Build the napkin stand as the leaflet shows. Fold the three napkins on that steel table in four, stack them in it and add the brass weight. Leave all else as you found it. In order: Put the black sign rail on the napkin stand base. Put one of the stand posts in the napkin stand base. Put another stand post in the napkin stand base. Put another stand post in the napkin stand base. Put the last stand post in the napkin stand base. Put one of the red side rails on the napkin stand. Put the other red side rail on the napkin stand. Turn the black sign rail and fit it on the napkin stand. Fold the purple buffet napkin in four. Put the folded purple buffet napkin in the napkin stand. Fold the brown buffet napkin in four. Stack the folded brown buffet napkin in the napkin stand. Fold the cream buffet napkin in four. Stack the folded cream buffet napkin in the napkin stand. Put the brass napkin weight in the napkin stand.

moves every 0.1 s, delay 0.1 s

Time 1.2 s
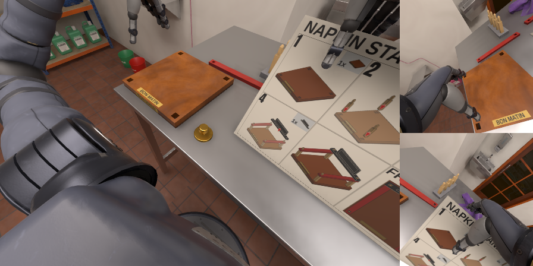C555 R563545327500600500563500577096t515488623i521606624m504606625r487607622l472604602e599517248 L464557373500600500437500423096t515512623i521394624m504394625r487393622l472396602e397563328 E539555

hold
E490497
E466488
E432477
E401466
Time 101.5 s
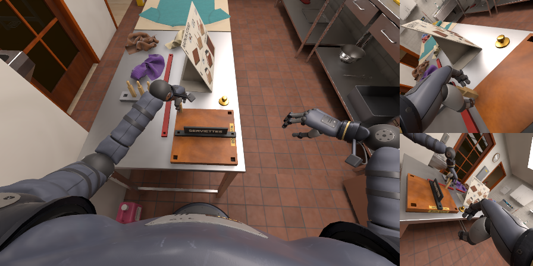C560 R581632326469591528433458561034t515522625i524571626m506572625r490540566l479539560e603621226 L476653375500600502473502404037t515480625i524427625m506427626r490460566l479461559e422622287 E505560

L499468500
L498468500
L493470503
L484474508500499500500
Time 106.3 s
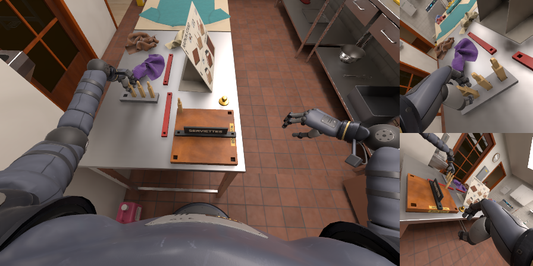C560 R581632326469591528433458561034t515522625i524571626m506572625r490540566l479539560e603621226 L411655403500600501489501401018t515471624i524438625m506438625r490460566l478461560e408605300 E505560

Lt499501500i500504500m500505500
Lt500499500i500501500m500501500
Lt500493498i500501499m500501498r500500499l500500499
Lt501486497i499503499m500503498r500500497l501500497
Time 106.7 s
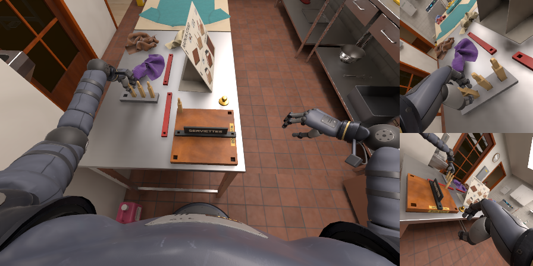C560 R581632326469591528433458561034t515522625i524571626m506572625r490540566l479539560e603621226 L411655403500600501489501401015t515472624i524441625m506442626r490460566l478461560e408605300 E505560

Lt501485496i499505498m500506497
Li499506498r500500497l501499497
Li499507498m499509497r500500497l501500498
Li499505498l500500498
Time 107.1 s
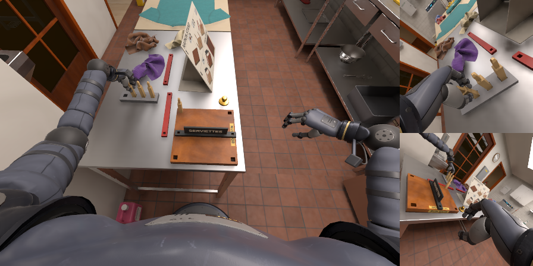C560 R581632326469591528433458561034t515522625i524571626m506572625r490540566l479539560e603621226 L411655403500600501489501401011t516467624i524442625m507440625r490460563l479460557e408605300 E505560

Li499504499r500500497l500500498
hold
Lt500488496m500509496r500499497l500499498
hold
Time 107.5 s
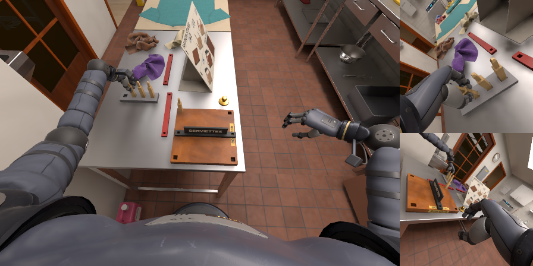C560 R581632326469591528433458561034t515522625i524571626m506572625r490540566l479539560e603621226 L411655403500600501489501401010t516467624i524444625m506441626r490460560l479460554e408605300 E505560

L500497500
L500493500r500499498l500499498
L500488500
L500483499
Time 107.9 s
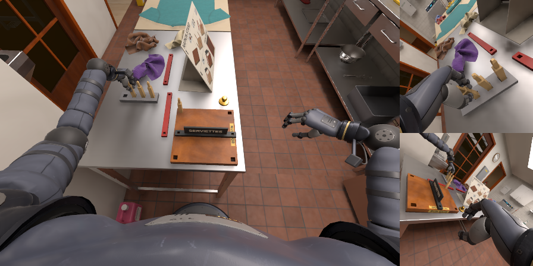C560 R581632326469591528433458561034t515522625i524571626m506572625r490540566l479539560e603621226 L411654403500600500489500401010t516467624i524444625m506441626r490459557l478459552e408605300 E505560

L500478499t499488497r499499499
L500473499499500499500
L503467497
L509464493
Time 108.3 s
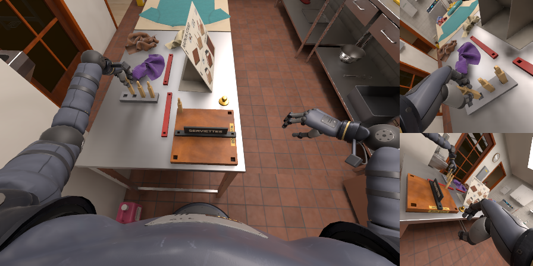C560 R581632326469591528433458561034t515522625i524571626m506572625r490540566l479539560e603621226 L411645403500600500489500401009t517467624i524444625m506441626r490458556l478458551e406603300 E505560

L519468484
L530474476t498489496i499503499r500499500e491507488
L535477471
L536479470
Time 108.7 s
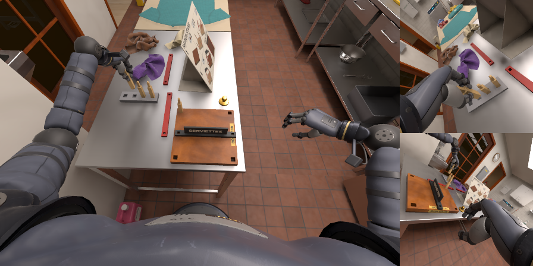C560 R581632326469591528433458561034t515522625i524571626m506572625r490540566l479539560e603621226 L419631396500600500489500401009t517467624i523444625m506441626r490457556l478458551e402604297 E505560

L537480471
L539482474
L544488479
L548494484499499500500
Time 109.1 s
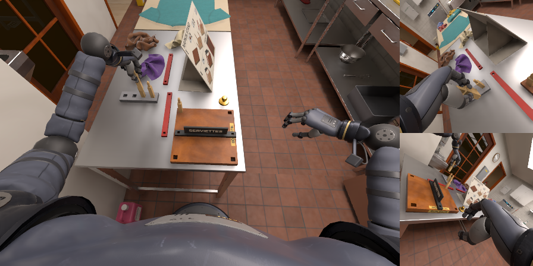C560 R581631326469591528433458561034t515522625i524571626m506572625r490540566l479539560e603621226 L435622384500600500489500401010t516467624i523444625m506441626r490457556l478458551e402607294 E505560

L550497488500498500500
L550498491500498500500t497489496
L550499491499498500500
L550500491
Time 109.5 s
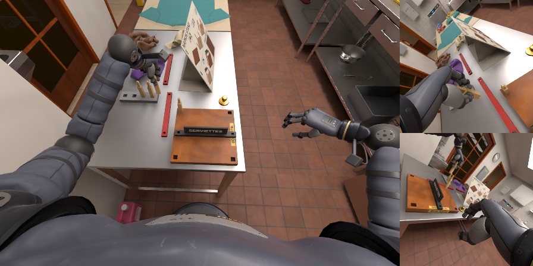C560 R581631326469591528433458561034t515522625i524571626m506572625r490540566l479539560e603621226 L456620378500600500491500400010t516467624i523444625m506441626r490457556l478458551e412610297 E505560

L551500491500499500500
L550500491500498500500
L550501491500498500500
L550502493500498500500e530495510
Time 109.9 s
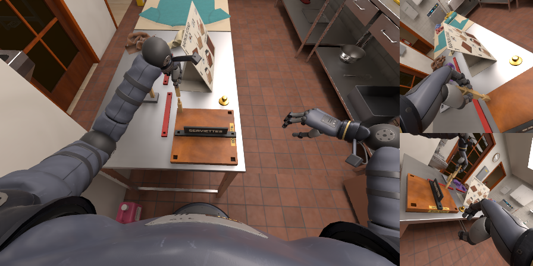C560 R581631326469591528433458561034t515522625i524571626m506572625r490540566l479539560e603621226 L476620374500600500493500400010t515467624i523444625m506441626r490457556l478458551e426612301 E505560

L550506495e520487515
L549510498e519486515
L548514500e528492509
L548516501i500502499m500510495e535496503
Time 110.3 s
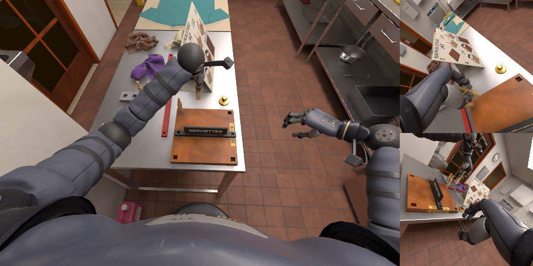C560 R581631326469591528433458561034t515522625i524571626m506572625r490540566l479539560e603621226 L500623372500600500496500400010t515467624i523444625m506441626r490457556l478458551e437608307 E505560

L548517501e537497500
L548516500e534491503
L548516500e529482509
L545517501e526477511
